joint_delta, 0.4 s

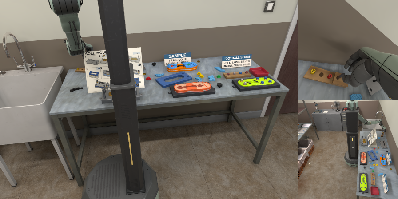R joints 75 38 53 -28 -66 50, 191 -716 125, 0 0 -100, -50 -87 0, 22, tips 19 36 149, 30 77 150, 8 77 150, -13 49 80. Torso joints 790. Base. Camera -174 1000 825, -7 -82 -57, -99 11 -4

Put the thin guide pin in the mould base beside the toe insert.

R500502477495518510499t500500500i500500500r500500500 B500500500
